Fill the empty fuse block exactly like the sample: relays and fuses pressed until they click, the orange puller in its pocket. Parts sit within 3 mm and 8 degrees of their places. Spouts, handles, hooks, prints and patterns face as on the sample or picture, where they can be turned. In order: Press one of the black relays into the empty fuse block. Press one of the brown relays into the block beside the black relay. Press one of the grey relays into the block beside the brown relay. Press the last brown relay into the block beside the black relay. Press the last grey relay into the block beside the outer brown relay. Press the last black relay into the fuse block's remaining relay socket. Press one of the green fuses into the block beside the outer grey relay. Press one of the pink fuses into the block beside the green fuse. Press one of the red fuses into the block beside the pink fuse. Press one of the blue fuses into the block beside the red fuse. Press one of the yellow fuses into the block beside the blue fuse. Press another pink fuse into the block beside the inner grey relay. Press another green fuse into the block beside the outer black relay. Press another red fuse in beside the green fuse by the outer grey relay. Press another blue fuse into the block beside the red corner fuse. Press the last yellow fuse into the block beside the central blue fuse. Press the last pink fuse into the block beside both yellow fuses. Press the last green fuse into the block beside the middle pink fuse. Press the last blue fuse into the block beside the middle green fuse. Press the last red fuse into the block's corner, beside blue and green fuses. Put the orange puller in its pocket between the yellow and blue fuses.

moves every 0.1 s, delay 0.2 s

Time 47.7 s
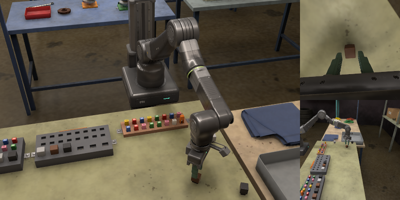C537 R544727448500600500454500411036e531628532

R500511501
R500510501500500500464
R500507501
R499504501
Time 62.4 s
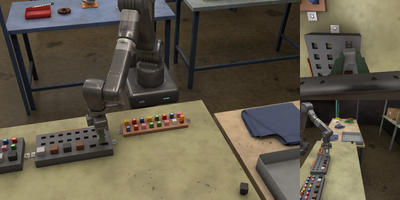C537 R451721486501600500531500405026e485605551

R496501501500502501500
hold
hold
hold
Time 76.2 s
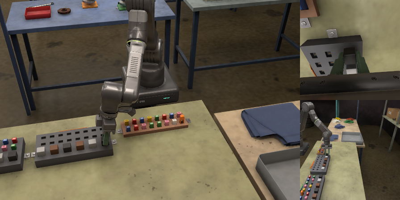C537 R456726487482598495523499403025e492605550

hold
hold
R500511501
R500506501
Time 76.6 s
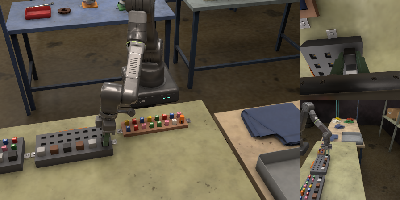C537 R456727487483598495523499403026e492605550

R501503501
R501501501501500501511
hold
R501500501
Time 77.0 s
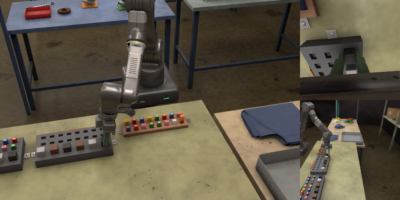C537 R456727487483598495523499403026e492605551

R500499501500500500500
hold
R500497502
R501494502
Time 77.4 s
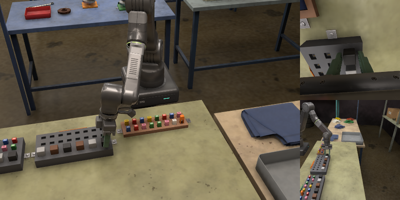C537 R456727487483598496523500403037e492605550

R502487502
R503481503500500500485
R509481507500500499500
R517484512500500498500
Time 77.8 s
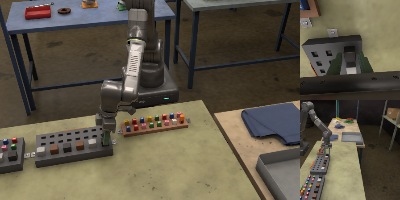C537 R457723487483598496523500403037e492603552

R528491520501500497500
R536496525501500497500
R541499529501500496500
R543500530501500495500
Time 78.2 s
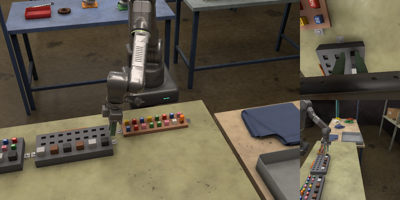C537 R466718494486599496523500403022e496598559

R543501531501500495500
R543503531501500495500
R543508530501500495500
R541513528502501495500
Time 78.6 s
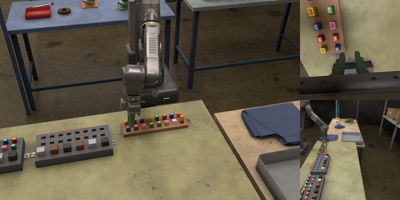C537 R484718506492600497523499403022e502593569

R534516524501501496500
R526516519501500497500
R516511512
R508506506
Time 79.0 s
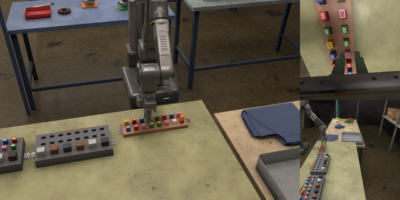C537 R500724517498600499522499402022e508592573

R502503503500500499500
hold
hold
R500499500
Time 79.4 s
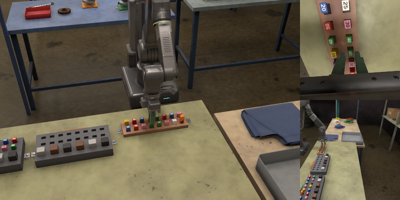C537 R503727520499600500522500403022e510592572

hold
hold
hold
R500500500
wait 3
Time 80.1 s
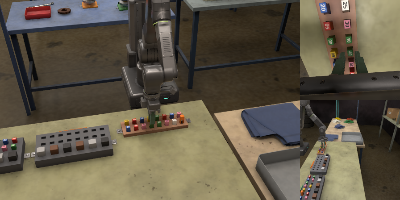C537 R503727519499600500522500403022e510592572

R499501501
R499503501
R500506501
R500508501
R500510500
R500510500500500500479
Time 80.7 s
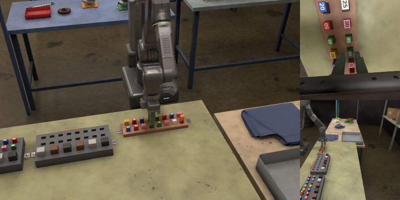C537 R503728519499600500522500403022e510593571

R500507501
R500503501
hold
R500500501
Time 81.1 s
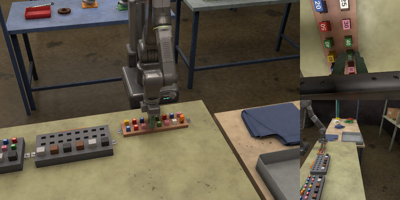C537 R503732519499600500522500403022e511595567

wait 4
R500498501
R500494501
R500485501
R498477500
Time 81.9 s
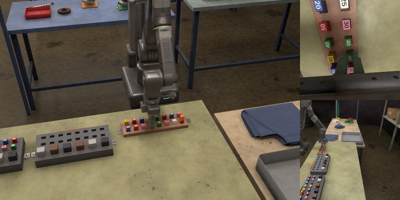C537 R503732519499600500522500403012e511595567

R493475499
R485478496
R474486493
R463493490
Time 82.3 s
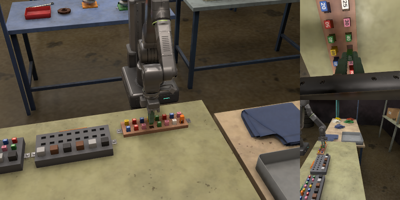C537 R502724519500600500522500403012e509591574

R454498487
R450499486
R449500486
R448500486
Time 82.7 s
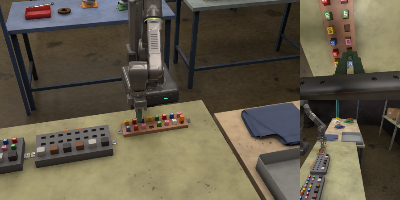C537 R487720515500600500522500403012e502591573

R448500485
R449500486
R449499486
R449499486
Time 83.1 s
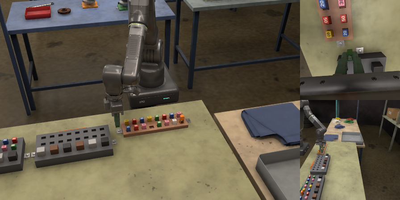C537 R464720508500600500522500403012e492595566

R449499486
R449500486
R449500486
R449499486
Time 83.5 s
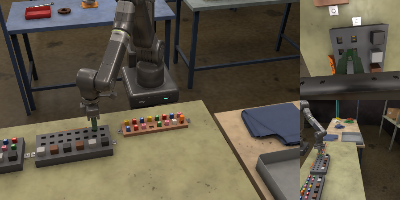C537 R442720501500600500522500403012e481601559

R449499486
R450499486
R451501486
R453503487
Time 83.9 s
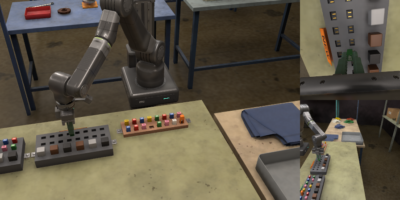C537 R420720495500600500522500403012e469609553

R460506490
R469507492
R481505495
R492502498
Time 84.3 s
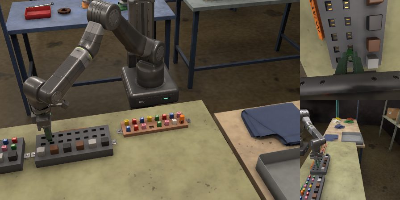C537 R398723488500600500522500402012e456622546

R498500501
R500499501499500500500
hold
hold
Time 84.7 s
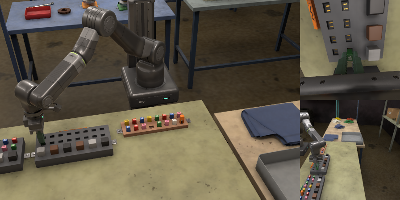C537 R394724487499600500522500403012e454623545

hold
hold
R502498502
hold
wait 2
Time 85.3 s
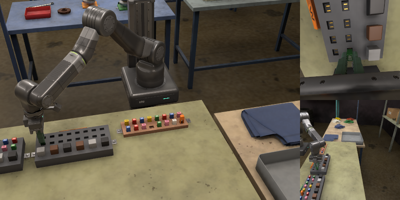C537 R394724487500600499522500403012e454623545

R501501501
R501502501
R501506501
R500510501
R501512501
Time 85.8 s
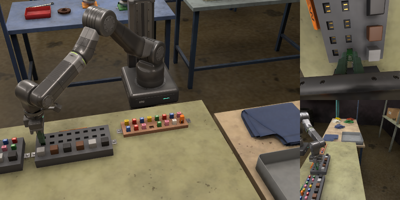C537 R394724487500600499522500403012e454623545

R501514501
R501514501
R501515501
R501515501
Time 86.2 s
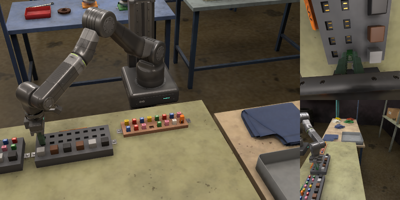C537 R394726487499600499522499403012e454624544

hold
hold
R501513501
R501513501
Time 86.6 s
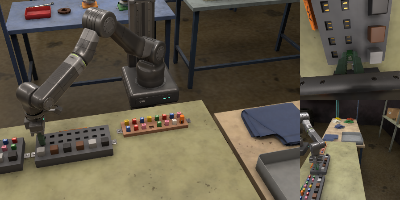C537 R394727487499600499522499403012e453625544

R501515501
hold
R501516501
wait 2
R501511501
R501506501
R501503501
R501501501500500500510
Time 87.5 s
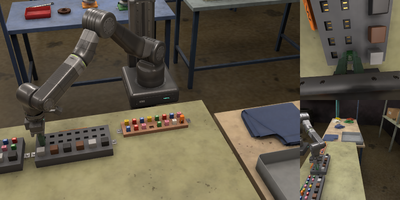C537 R394728487499600499522499403012e453625544

R501501501500500500509
hold
hold
hold
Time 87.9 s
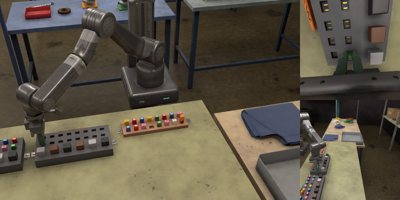C537 R394728487499600499522500403012e454625544

R501499502
R501498502
R501497501
R501494501
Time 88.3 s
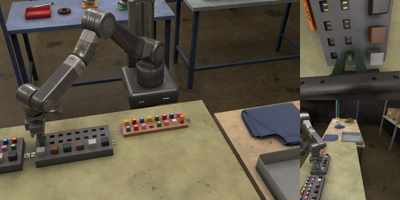C537 R394728487499600500522500403021e453625544

R501489501
R503485502
R511487504
R521491507
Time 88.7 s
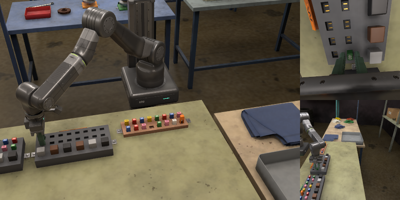C537 R394726487499600500522500403021e454624545

R534495511
R543497514
R549499515
R551499516
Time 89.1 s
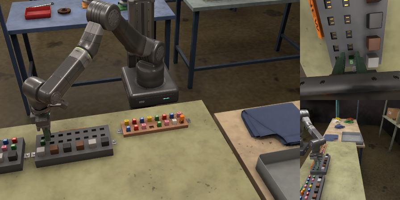C537 R403722490499600499522500403021e460617548

R552499516
R552499517
R553500517
R552499517
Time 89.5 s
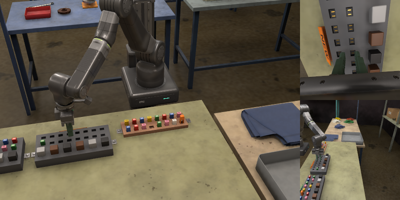C537 R424722496499600499522499403021e472607554

R552499516
R552499516
R552499516
R552499517
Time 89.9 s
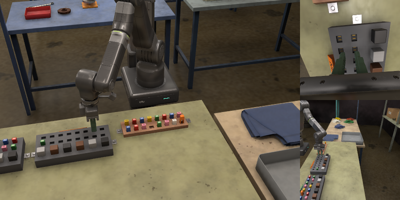C537 R447722503499600499522499403021e484599560

R552500516
R552500516
R551502516
R549505515501500499500
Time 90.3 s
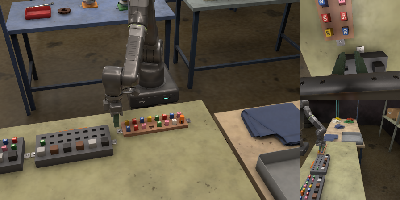C537 R469722510499600499522499403021e495594567

R541509513
R532511510
R519509507
R509504503
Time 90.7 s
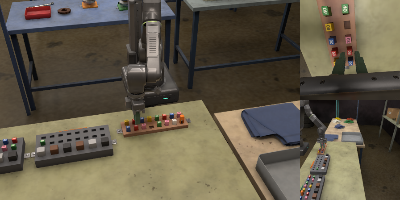C537 R491725516499600500522500403021e505592571

R503501501
hold
hold
hold
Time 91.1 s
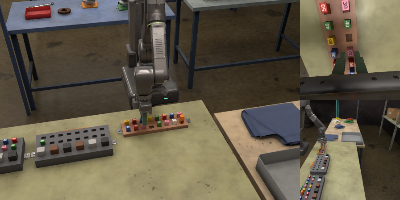C537 R495727518500600500522500403021e506593570

hold
R500500501
R499500501
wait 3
R500501500
R500503500
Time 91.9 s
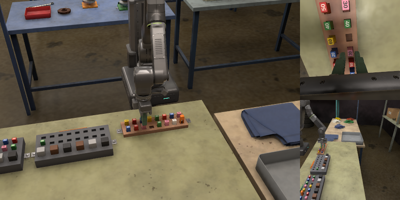C537 R495727518500600500522500403021e506593570

R500506501
R500508501
R500510501
R500510501500500500479
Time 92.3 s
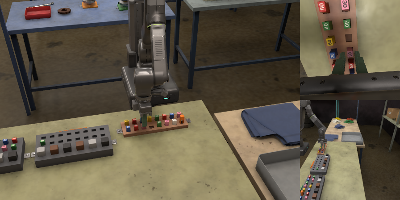C537 R495729517500600500522500403021e506593569

R500507501
R500503501
R500501501
hold
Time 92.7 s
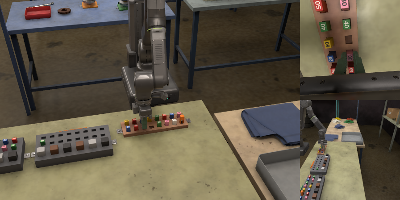C537 R495732517500600500522500403012e506595565

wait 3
R500498501
R500494501
R499485501500501500500
R497476500500503500500
R490471497499510500500
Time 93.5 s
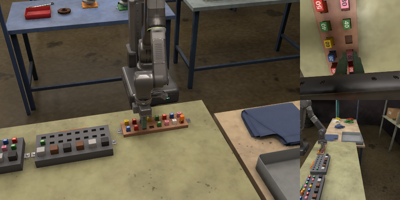C537 R495731517500600500522500403012e506595566

R482471495500518500500
R471478492500528500500
R462487489500537501500
R456495487500543501500
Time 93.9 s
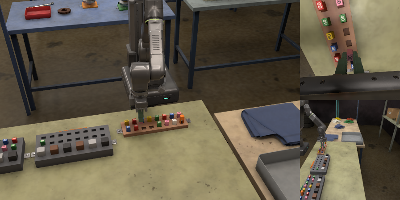C537 R490720516500600500508500400012e504591574

R454499486500546500500
R453500486500547500500
R453500487500546501500
R453499487500546501500
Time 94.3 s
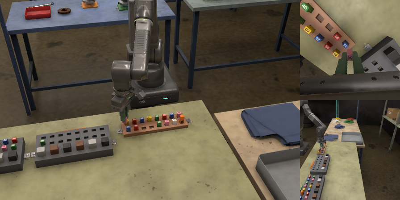C537 R472717510500600500449500414012e496592571

R453499487500546500500
R453500486500547500500
R453500487500547501500
R454499487500546501500
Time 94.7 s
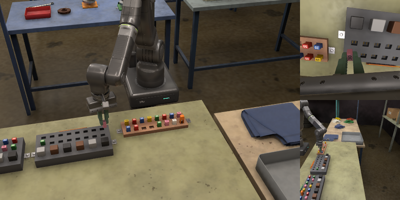C537 R449717504501600500403501475012e484598562

R454499487500546501500
R454499487500547501500
R454501487500547500500
R455504487500546500500
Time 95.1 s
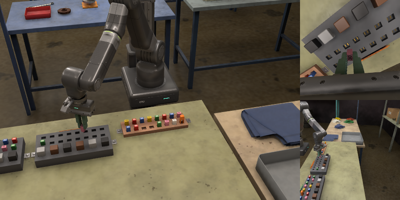C537 R431717498500600500406500535012e476603557

R457509487500543501500
R463512489500537501500
R472513493499529501500
R483509496499518501500
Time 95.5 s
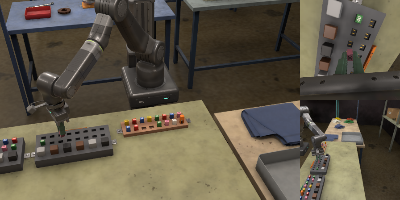C537 R411719492501600501449500586012e465612550

R493504499500509500500
R498501500500503500500
hold
hold
